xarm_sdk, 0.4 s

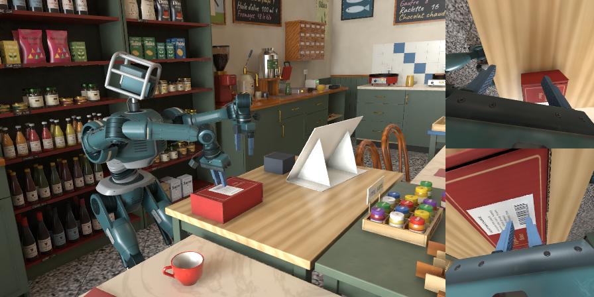R 555 -15 101, 1 31 -95, -100 0 -1, 24. L 503 200 173, 0 -1 -100, 94 -34 1, 90. Base. Camera 1383 -933 544, -64 73 -24, 75 65 -4
right.set_servo_cartesian([555.0, -14.6, 100.8, -179.3, 18.0, -89.9])
right.set_gripper_position(182)
left.set_servo_cartesian([503.3, 200.0, 172.7, 179.5, 0.7, 70.0])
left.set_gripper_position(693)
base.move(0.0, 0.0, 0.0)

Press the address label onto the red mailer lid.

right.set_servo_cartesian([548.9, -14.7, 86.0, -179.5, 18.1, -89.8])
left.set_servo_cartesian([503.3, 200.5, 172.6, 179.5, 0.2, 70.0])
